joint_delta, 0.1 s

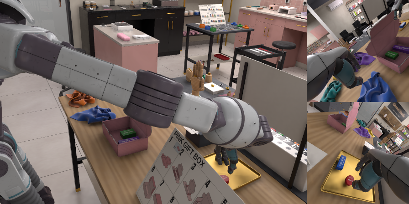R joints 84 52 -106 61 139 -57 -100, 714 -432 90, 7 0 -100, 10 99 1, 31, tips 21 27 153, 30 84 154, 6 72 155. L joints -9 77 -17 141 16 -45 56, 428 279 183, 19 -6 -98, -93 30 -20, 31, tips 21 -32 153, 30 -83 154, 6 -83 154. Torso joints 566. Base. Camera 37 -1096 794, 42 80 -44, 89 -45 3

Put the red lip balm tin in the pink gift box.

R501500501500500498501498t500500500i500500501m500495500 L499501501501499500501501t500500499i500500500m500501500 B500500500
